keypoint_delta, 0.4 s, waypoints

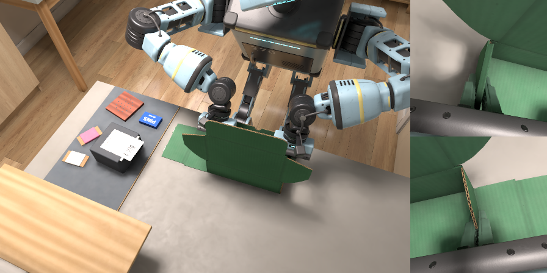R -16 912 561, -16 87 -47, -94 1 34, 3. L 199 895 476, -14 91 -39, -94 0 33, 11. Base. Camera 941, -4 83 56, 100 5 0

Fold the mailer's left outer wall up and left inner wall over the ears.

R499502500493500502502500499 L500505500511500496489500504 B500500500
